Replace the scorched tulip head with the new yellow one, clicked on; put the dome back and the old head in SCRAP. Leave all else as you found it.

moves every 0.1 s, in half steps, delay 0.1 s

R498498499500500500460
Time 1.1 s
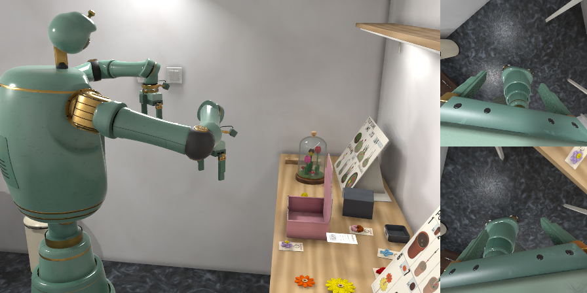C517 R493637620501600500562500421110e487587548 L429612700500600500561500421110e364562732

R494492504500500500460
R486480514500500500460 L498498499
R477464527500500500480 L498498499
R466448538
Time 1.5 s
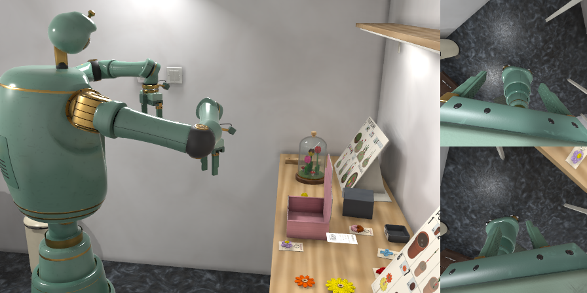C517 R491633623501600500562500421050e488585551 L429612700499600500561500421110e364562732

R459436546
R455430549
R454428551499500502500
R454430553
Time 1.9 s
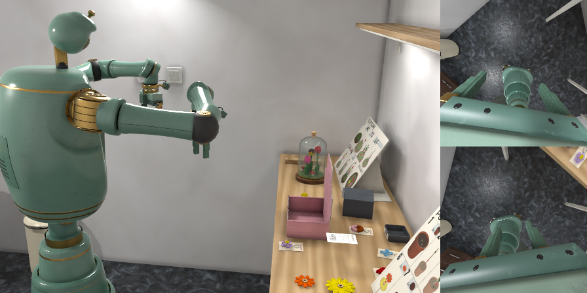C517 R482619633501600500562500421050e490576562 L429612700499600500561500421110e364562732

R455432549
R459438544
R467448536
R475464525e495476530
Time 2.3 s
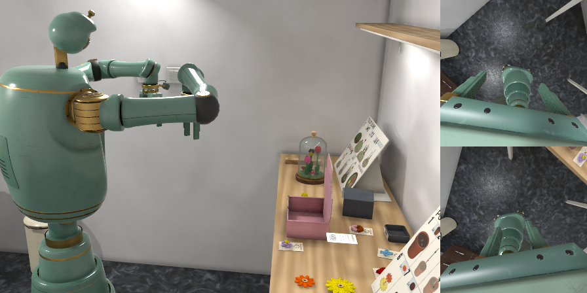C517 R473606643501600500562500421050e489565574 L429612700499600500561500421110e364562732

R486480514e496494520
R493492506e498498510
R497498501
hold
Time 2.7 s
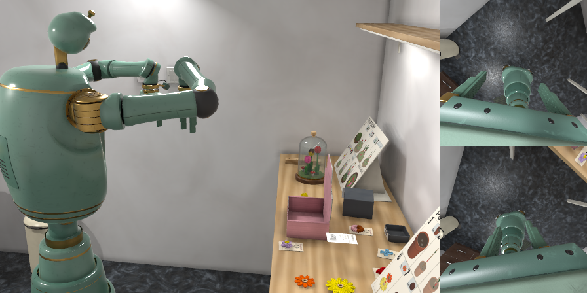C517 R471604645500600500562500421050e489564576 L429612700499600500561500421110e364562732

hold
E502503
E512521
E526547
E539570
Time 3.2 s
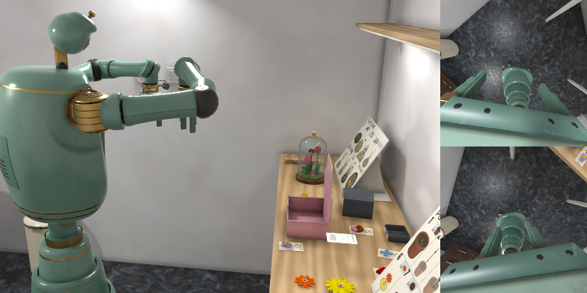C517 R472604645500600500562500421050e489564576 L429612700500600500561500421110e364562732

E540573
E530554
hold
hold
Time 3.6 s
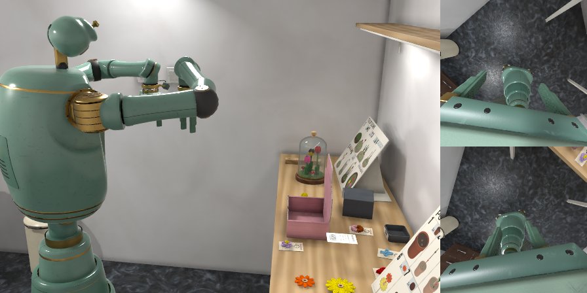C517 R472604645500600500562500421050e489564576 L429612700500600500561500421110e364562732

hold
hold
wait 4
B501500500
B503500500
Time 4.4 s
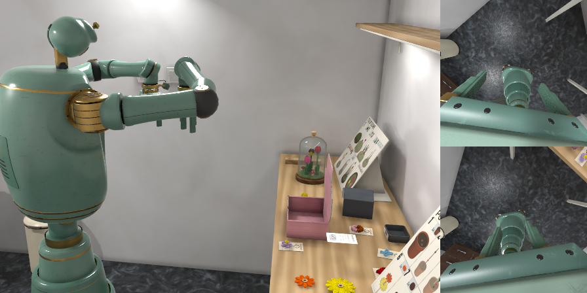C517 R472604645500600500562500421050e489564576 L429612700500600500561500421110e364562732

B504500499
B505500499
B507500499
B508499499
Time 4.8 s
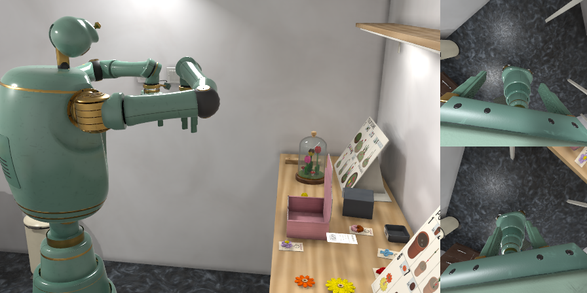C517 R473604646500600500561500421050e490564577 L430612701500600500561500421110e366562733

B509499499
B510500498
B511500498
B512500498
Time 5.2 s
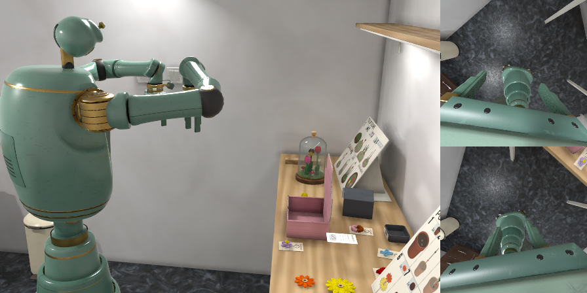C517 R477604648500600500561500421050e494564579 L434612703499600500561500421110e370562735

B513499498
B514499498
B515499498
B516500498
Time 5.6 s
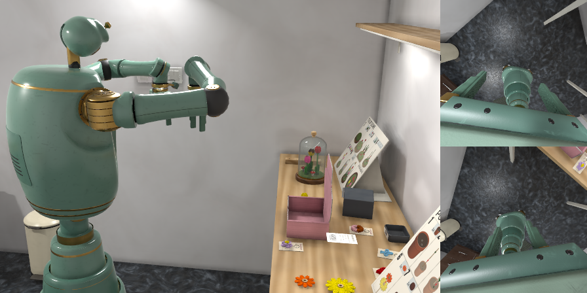C517 R481604650500600500561500420050e498564582 L439612706499600500560500420110e376562739

B517500497
B519499497
B520499497
B520499497
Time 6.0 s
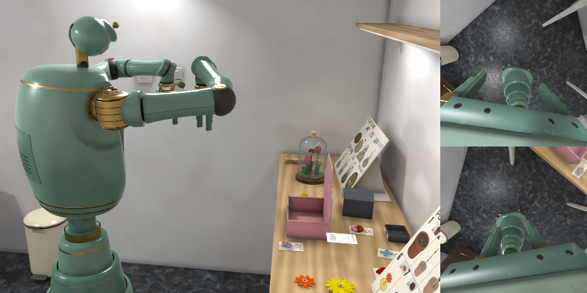C517 R487604653500600500560500420050e503564584 L445612709500600500560500420110e381562742

B520499497
B522499497
B523499496
B523499496
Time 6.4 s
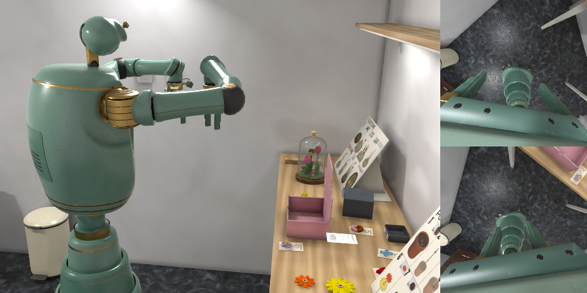C517 R495604658500600500559500419050e512564589 L454612714500600500559500419110e392562748

B524499496
R498498499 B525499497
B525499497
B526499496
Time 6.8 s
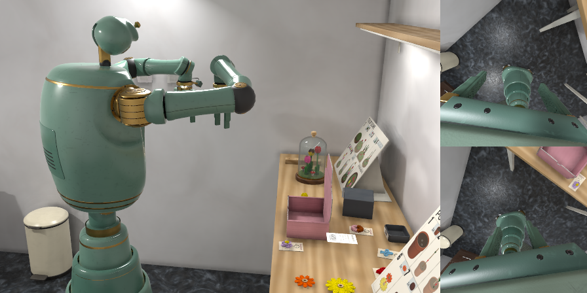C517 R504604662500600500558500419050e520564593 L464612719500600500558500419110e402562754

B526499495
B527499496
B527499496
B527499496
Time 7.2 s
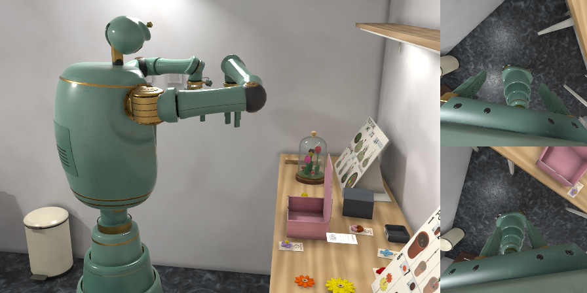C517 R514604667500600500557500418050e529564598 L474612724500600500557500418110e413562760

B528499496
B529499496
B528499495
B528499495
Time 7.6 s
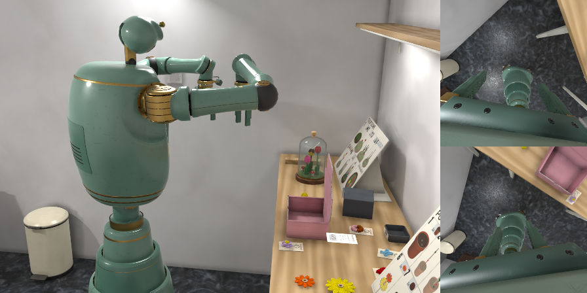C517 R525604672500600500556500417050e538564603 L485612730500600500556500417110e425562766

B529499496
B529498496
B529498496
B529499495
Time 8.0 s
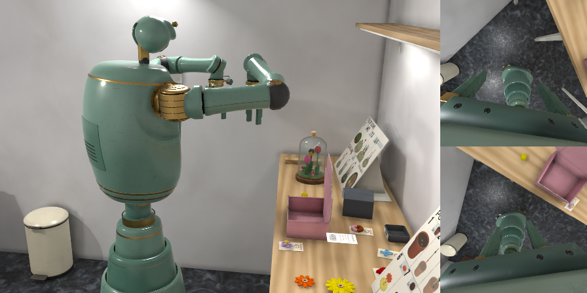C517 R535604677500600500555500417050e549564607 L497612735500600500555500417110e437562772

B529499495
B529499496
B528499496
B528499496
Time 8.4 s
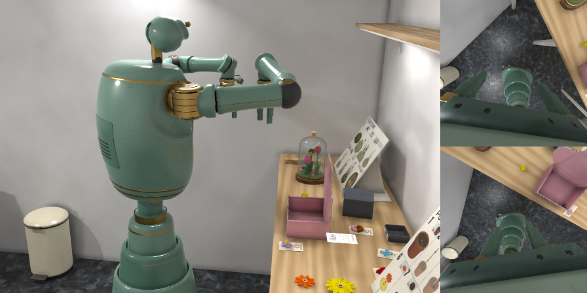C517 R546604682500600500554500416050e558564612 L509612741499600500554500416110e449562778

B528499496
B528499496
B528499495
B527499496
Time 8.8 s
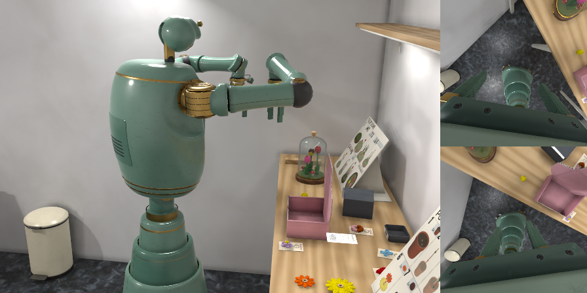C517 R555604686500600500553500415050e566564615 L518612745500600500553500415110e457562783

B526499496
B526499496
B525499496
B525499496
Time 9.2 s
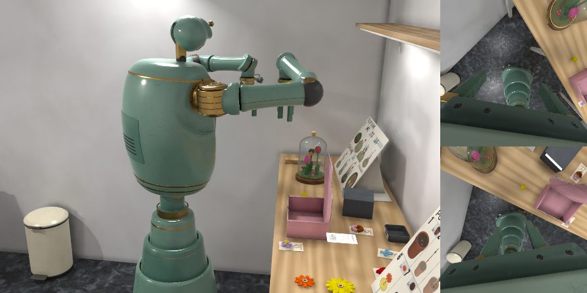C517 R567604690500600500552500415050e577564620 L530612750500600500552500415110e471562789

B524499496
B523499497
B523499497
B522499497
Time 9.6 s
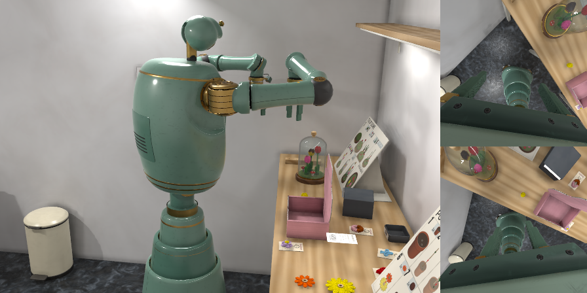C517 R576604694500600500551500414050e585564624 L540612754499600500551500414110e481562794

B521499496
B520499497
B519499497
B518499497
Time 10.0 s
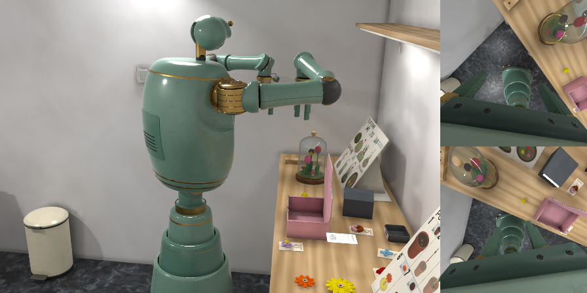C517 R584604697500600500550500414050e592564627 L549612758499600500550500414110e490562798

B517499497
B516499498
B515500498
B515500498
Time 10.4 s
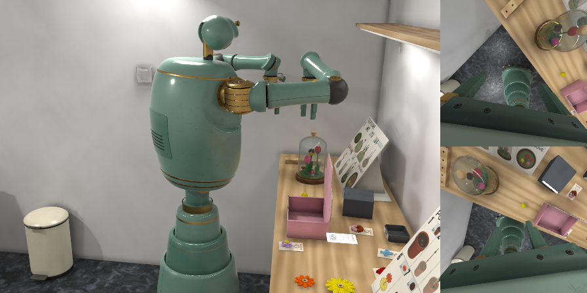C517 R590604699500600500550500413050e598564629 L556612760499600500550500413110e497562801

B514499498
B512499498
B511500498
B510500498
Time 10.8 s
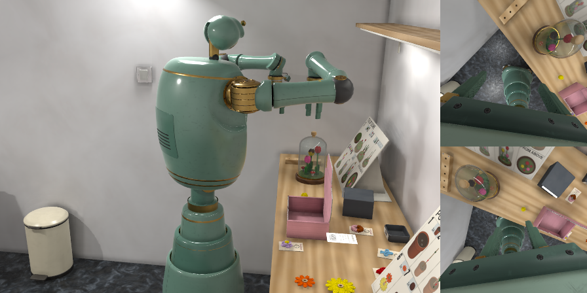C517 R596604701500600500549500413050e603564631 L561612762499600500549500413110e503562803

B509500499
B507500499
B506500499
B505499499
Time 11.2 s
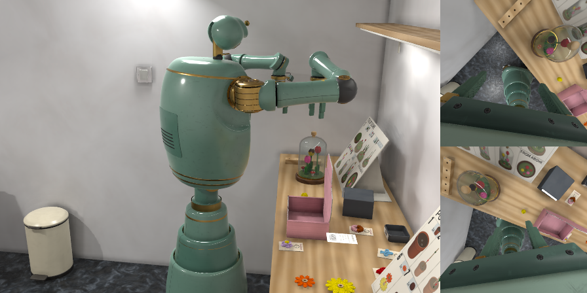C517 R599604703500600500549500413050e605564632 L565612764499600500549500413110e506562805

B504499499
B503500500
hold
hold
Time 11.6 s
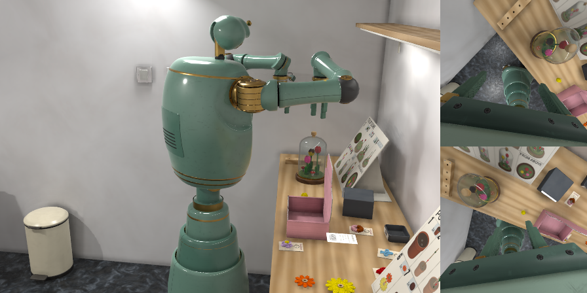C517 R600604703500600500549500413050e606564632 L566612764499600500549500413110e507562805

hold
hold
hold
hold
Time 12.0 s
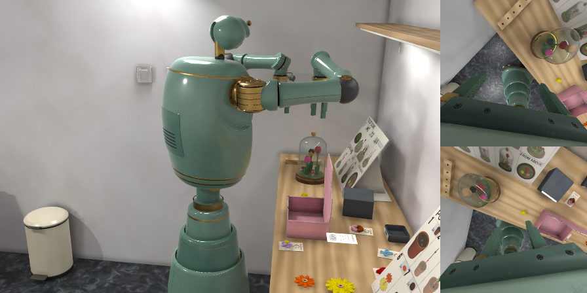C517 R600604703500600500549500413050e606564632 L566612764500600500549500413110e507562805

hold
hold
R501508518
R505516544501498498500
R509526571502498496500
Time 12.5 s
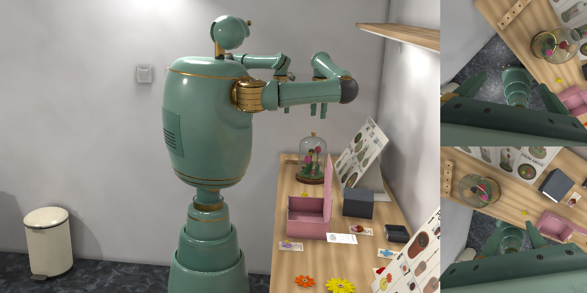C517 R601606707500600500549500413050e606565636 L566612764500600500549500413110e507562805

R512534590502498494500
R513540601504498495500
R513540606504498495500e474542596
R512540603505498493500
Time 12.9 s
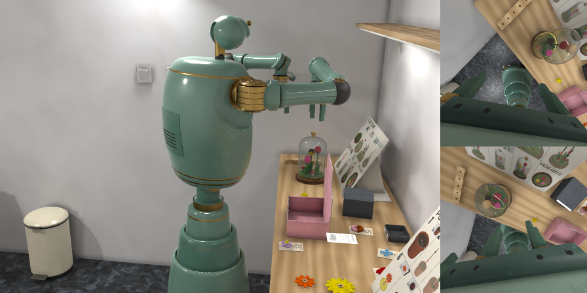C517 R604613727503600501550500414050e603571655 L566612764500600500549500413110e507562805

R512538594
R508528573504498495500
R506518548504498495500
R502508525
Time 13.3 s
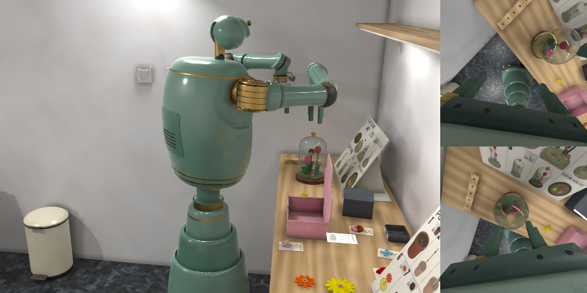C517 R605619742505600502551500414050e597575668 L566612764500600500549500413110e507562805

R502502510
hold
hold
hold
R498498499
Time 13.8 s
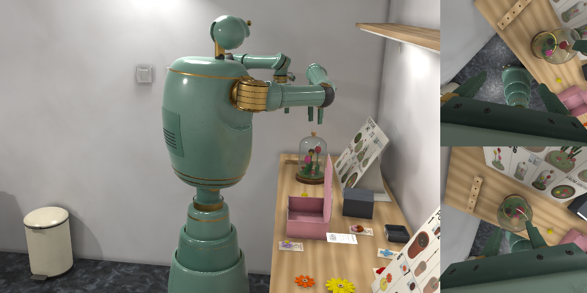C517 R606620744506600504551500414050e596576671 L566612764500600500549500413110e507562805

hold
R498496499
hold
R498498499
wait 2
R499514497500500500494
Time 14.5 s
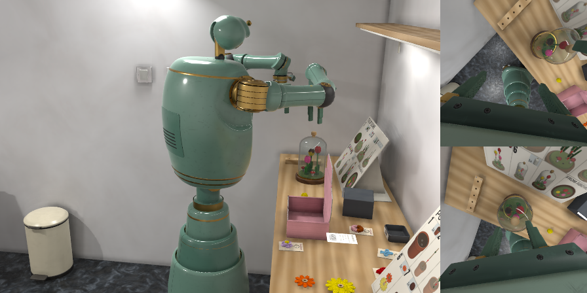C517 R606620744506600504551500414050e596576671 L566612764500600500549500413110e507562805

R497528497
R497540497
R497544497
R499542497498498499500
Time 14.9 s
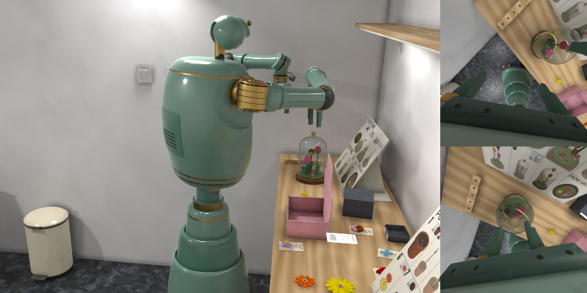C517 R605626744506600504551500414044e595581670 L566612764500600500549500413110e507562805

R499538497
R499532497500500500500
R498526499
R498514499
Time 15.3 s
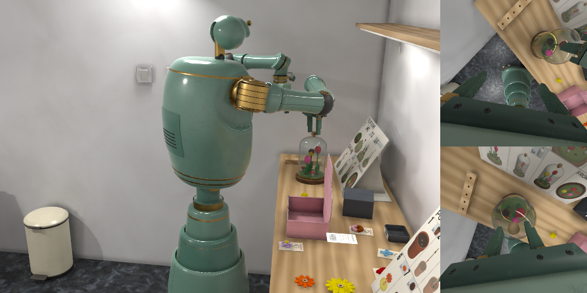C517 R605634743506600503552500415044e595585670 L566612764500600500549500413110e507562805

hold
hold
R500498500500500500472
hold
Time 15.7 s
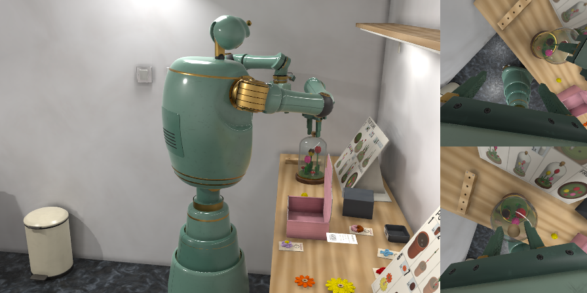C517 R605635743506600503552500415043e595585670 L566612764500600500549500413110e507562805

hold
hold
hold
R498498499500500500492
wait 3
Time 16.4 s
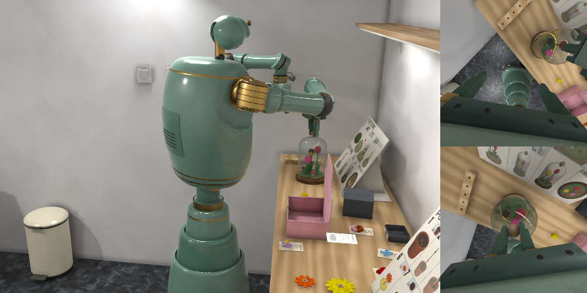C517 R605635743506600503552500415023e595585670 L566612764500600500549500413110e507562805

R500482500
R500462500 L500500500500500500460
R500440500 L503504499501504494460
R498426499 L508512497501510487460
R500408500 L512522497500516480460
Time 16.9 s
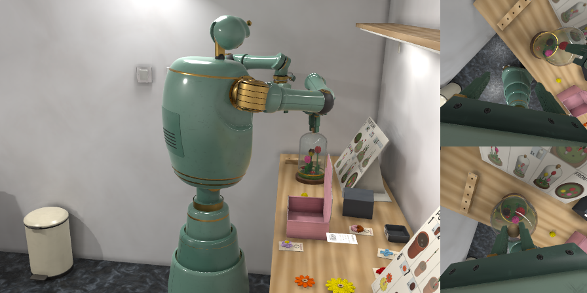C517 R605627743506600503552500415023e596578670 L567613764502600500547499412070e506564806

R500398500501500498500 L519528497499522476466
R500392500 L520532498499524471500
R500392496 L521532496500526470500
R504404476502506501500e506442481 L521530496500526470500
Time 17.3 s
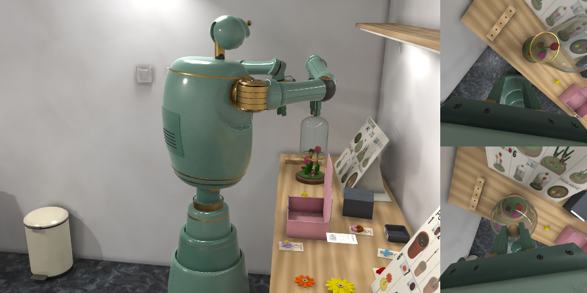C517 R605606743506600503552499415023e596564671 L571619764520598498532492405036e502574808

R508420451502514501500e517450455 L522530494500526470500
R512452420500522500500e530466424 L524532495500524470500
R515480400500528500500e536480405 L523530492500524470500
R516498392499530502500e533488397 L520530493500526470500
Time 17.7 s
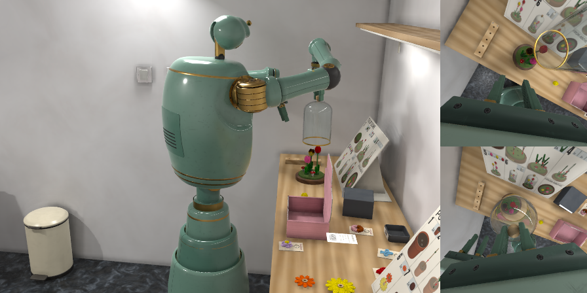C517 R607592731507600504542500409023e601557657 L576626763539592493512488401036e495585809

R517502394499530502500e524490397 L522528494501526468500
R513524403497530501500e519508406 L519530495501526468500
R510552421497528501500 L520530493500524470500
R505580452497520501500 L519530495500524470500
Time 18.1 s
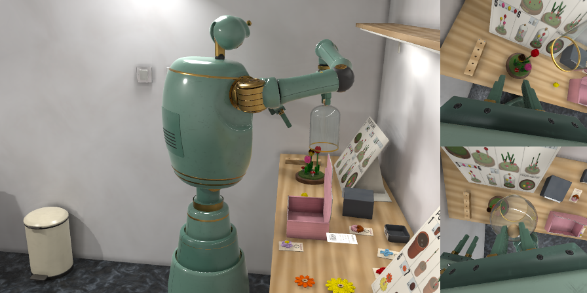C517 R610595711507600502521501402023e606558638 L580633762556581484490488401036e488595809

R502598479500514500500 L519530495500524470500
R498604495500510500500 L519530495500526470500
R499604497500508500500e501574498 L518530494500526470500
R499602497500508500500 L518536493498524469500
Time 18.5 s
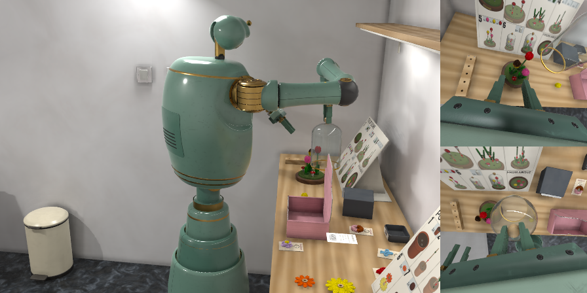C517 R611616707508600501511500401023e607572634 L585639761568568473470493405036e482601807

R499598497500508500500 L522546490499524471500
R496582498 L527564488499518478500
R496564498500502500500 L530580487500512485500
R498544499500502500500 L523572488499506491500
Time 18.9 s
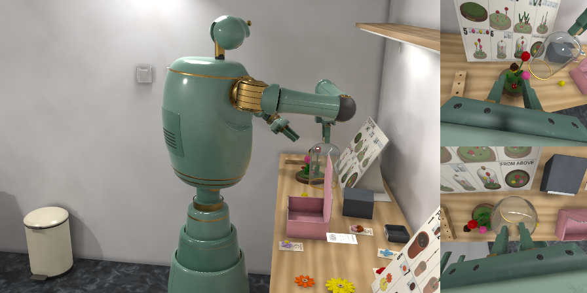C517 R611635707508600501507501400023e605583633 L590651758574555462455499411036e483608804

R500530500 L513550490
R498514499 L506524496
hold
R496504498
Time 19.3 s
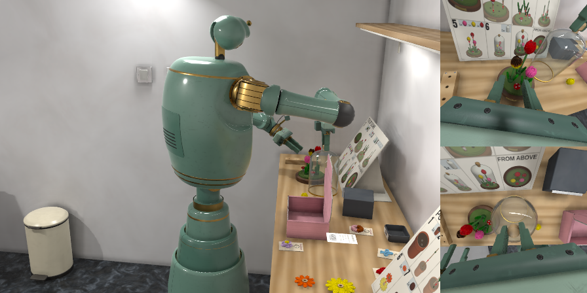C517 R611640707508600501506501400023e605585634 L592660757575553460453500412036e485611801

hold
R496506498499500502514
R496506498499500502513
hold
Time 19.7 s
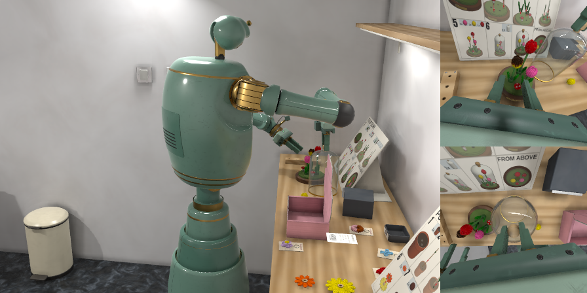C517 R611641707507600501506500400036e605586634 L592660757575553460453500412036e485611801

hold
R498494499
R500480500
R501460503500500500504
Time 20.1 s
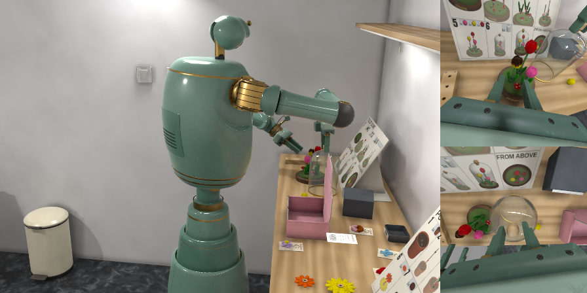C517 R611640707507600501506500400036e605585634 L592660757575553460453500412036e485611801

R501438509500504500500
R497430523500510500500
R496456546499522502500e498474549
R491492568501530503500
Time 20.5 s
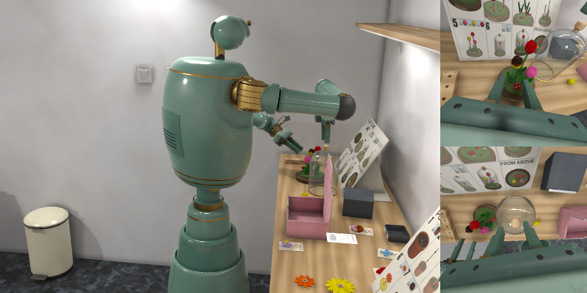C517 R611628710507600501501500400040e606577639 L592659757575553460453500412036e486611801

R488514580500534504500
R489518582501536503500
R490518580501536503500
R488518580503536503500
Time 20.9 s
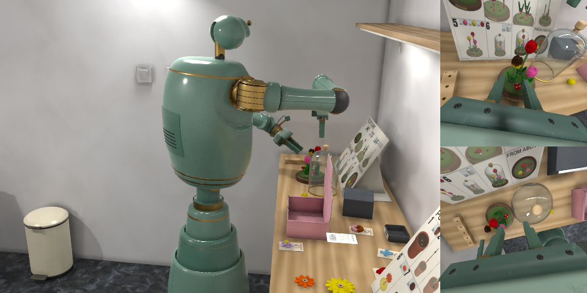C517 R609631726504600499476500403040e602577657 L592660757575554460453500412036e486611801

R487518581504536502500
R489520582504536502500
R490526574502532501500
R490534563502528501500
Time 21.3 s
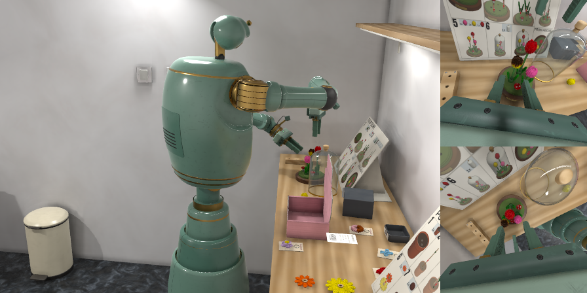C517 R606635743501600499452500412040e593578674 L592660757575554460453500412036e486611801

R494538539502518501500
R499534517
R501522503
hold
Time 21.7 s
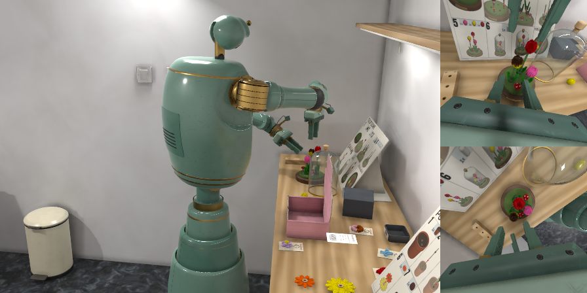C517 R605642750500600499443499418040e588582680 L592660757575554460453500412036e486611801

hold
R500500500
hold
hold
R496516498 L510512491500500500480
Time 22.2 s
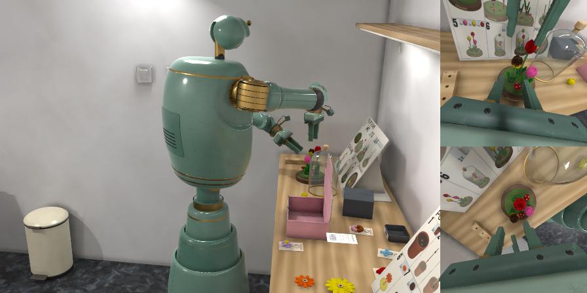C517 R606642750500600500443500418040e588582680 L592660757575553460453500412036e486611801

R496534498 L522524483
R496546498 L535534478
R498546499 L540534478
R496544500 L538526477
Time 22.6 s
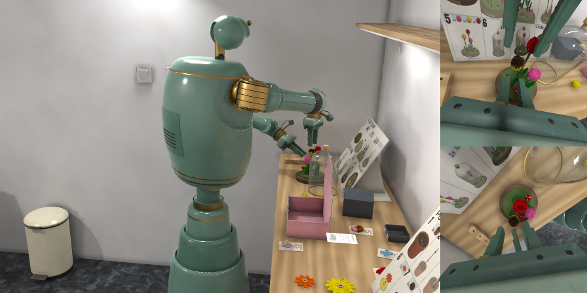C517 R605651750500600500443500418040e586586681 L599666753574553460453500412016e493614796

R497540501501502498500 L532516481
R498536499 L529508484502498501500
R501530498 L525504487
R500518500 L517500492
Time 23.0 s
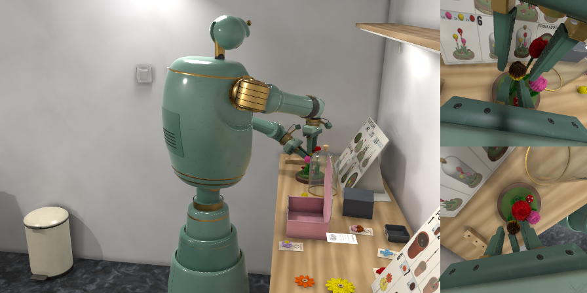C517 R605659750501600500442500418040e584591682 L605669749574554461453500412016e499617792

hold
hold
R499498497500500500484 L498500499500500500484
L498500499
